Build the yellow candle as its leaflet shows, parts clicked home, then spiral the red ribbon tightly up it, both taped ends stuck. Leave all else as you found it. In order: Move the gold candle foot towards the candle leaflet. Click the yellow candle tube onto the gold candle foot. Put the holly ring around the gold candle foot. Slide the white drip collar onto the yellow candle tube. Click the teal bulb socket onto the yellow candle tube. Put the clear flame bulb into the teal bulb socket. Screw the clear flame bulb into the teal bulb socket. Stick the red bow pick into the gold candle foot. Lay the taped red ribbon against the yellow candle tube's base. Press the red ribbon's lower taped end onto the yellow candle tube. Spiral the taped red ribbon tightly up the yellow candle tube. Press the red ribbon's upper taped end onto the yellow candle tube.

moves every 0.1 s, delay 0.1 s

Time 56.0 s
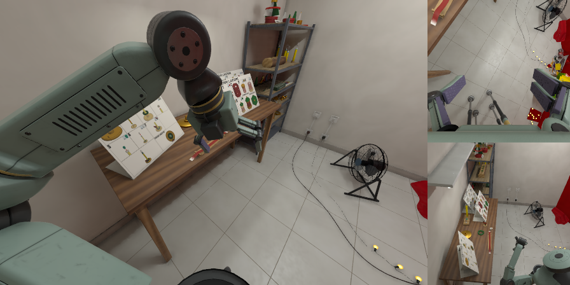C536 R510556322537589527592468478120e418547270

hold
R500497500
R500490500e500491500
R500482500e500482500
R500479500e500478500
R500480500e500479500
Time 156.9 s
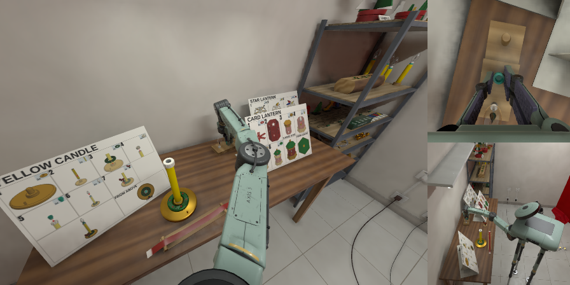C536 R522628431520596519567501425021e529576331

hold
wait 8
R500497500
R500490500
R499477500
R499465499
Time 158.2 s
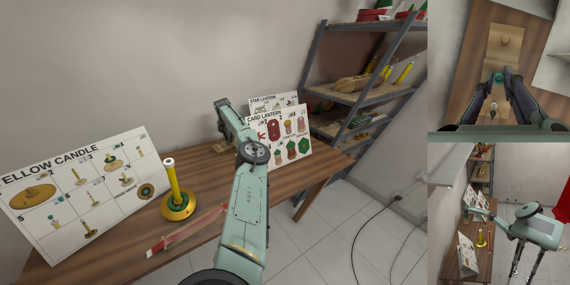C536 R522623430520596519567501425021e528574331

R499458498
R498457495500499500500
R494460484499497500500
R490463472499495500500e529480485
R488465464499494500500e534480481
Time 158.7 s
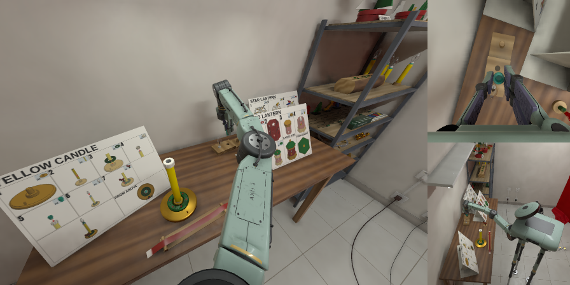C536 R520601424520596520570501428021e533563327

R487466460498493500500
R486466460498493501500
R486466460498493501500
R486466460498493501500
R486468461498493501500e514483484
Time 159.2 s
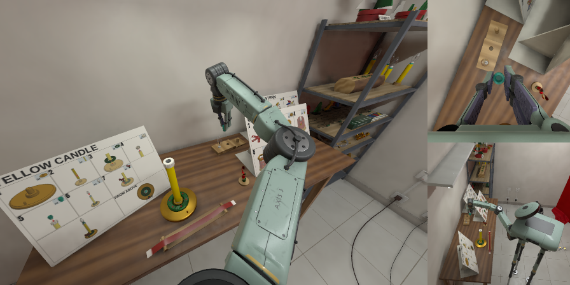C536 R512582403517596521578500438021e547555318

R484470460498492501500e513483484
R482473460498491501500e511486486
R479476459499490500500e509486487
R477479459499489500500e508480483
R474483458499488500500e507482484
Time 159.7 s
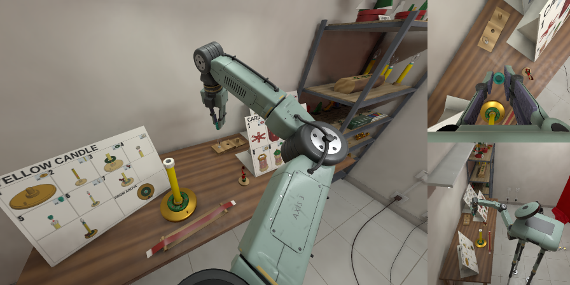C536 R502568381513596524588500453021e553546308

R472487458499487501500e505489489
R469491459499485501500e503495494
R468493459499485500500e501498498
R466495457499484500500e499498500
R465496457499484501500e496497502
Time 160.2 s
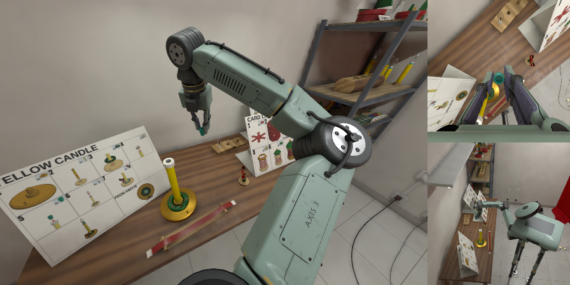C536 R485563358507596526598499478021e554542305

R466497458499484501500e494497503
R466497459499484500500e491496505
R466497459499484500500e488495507
R468499461499485500500e488496508
R476507471499489501500e492500507
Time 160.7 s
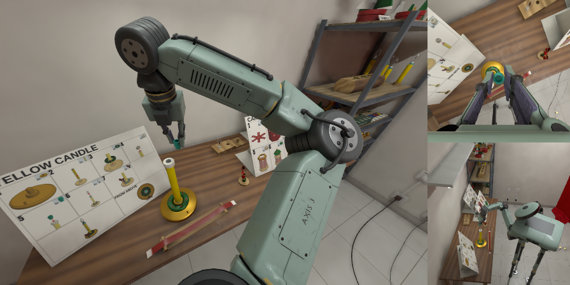C536 R467561336500596527600499507021e549539308

R485514483499493501500
R493515493
R498512498
R500508500
R500504500
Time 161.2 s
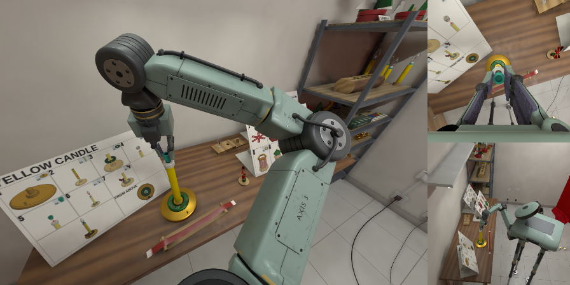C536 R463568332497596526599499513021e549542310

hold
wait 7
R500500501
R500500502501500500500
R500501503
R500503502501500501500
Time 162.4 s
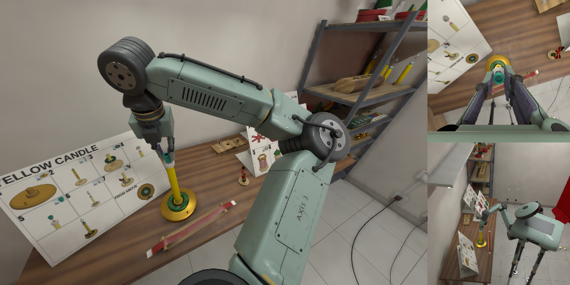C536 R463568332497596527599499513021e549542310

R499505502
R500506501
R500506500
R500505500
R500506500
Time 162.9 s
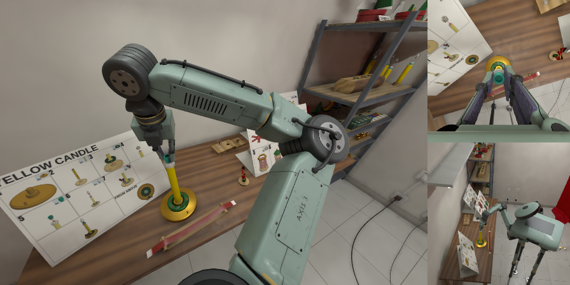C536 R463571333496596528599500513021e550544310

R500505500
R500504500
R501504501
hold
R500500501500500500500
R500500500
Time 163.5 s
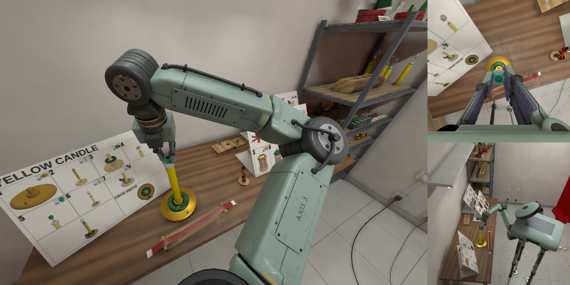C536 R463572333496596528599501513021e550545310

hold
hold
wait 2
R501500500500500499539
hold
hold
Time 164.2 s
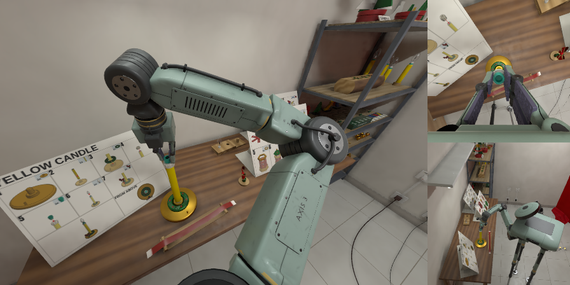C536 R463572333496596528599500513025e550545310

hold
hold
hold
hold
hold
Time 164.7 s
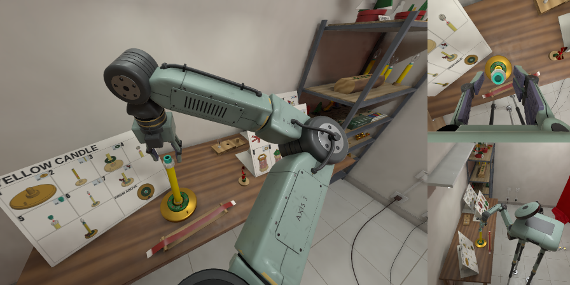C536 R463572333497596528599500513060e550545310

hold
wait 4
R500493499
R500484499
R503480505499502500500
R508481514498505501500
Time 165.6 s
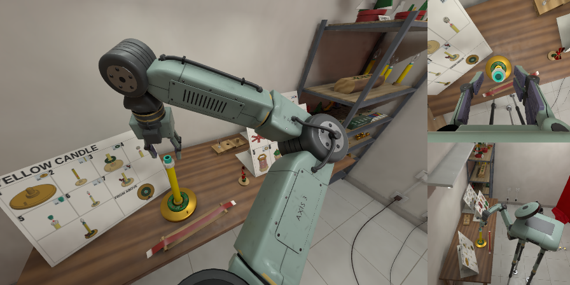C536 R464566334497596527599500512060e549542310

R514491527497509502500e503499497
R519503538497513502500e506504498
R521510544496515502500e506508500
R522511546496515502500e503508502
R523511546496515502500e501509504
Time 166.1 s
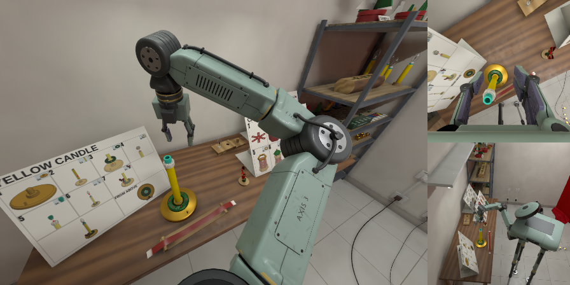C536 R474567353498598521599504488060e551545310

R522512544497515502500e500509505
R521515544497515502500e497509507
R521517544497515502500e495509508
R520519542497514501500e494509509
R520521542497514501500e492509510
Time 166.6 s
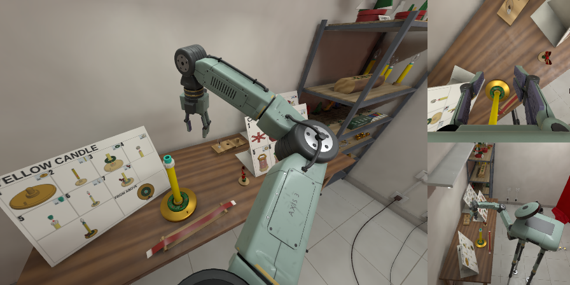C536 R486575377499599513592506461060e548550314

R519524541498513501500e491511511
R520526541498513500500e489511511
R519527539498513500500
R518529538498513500500
R518531539498513500500
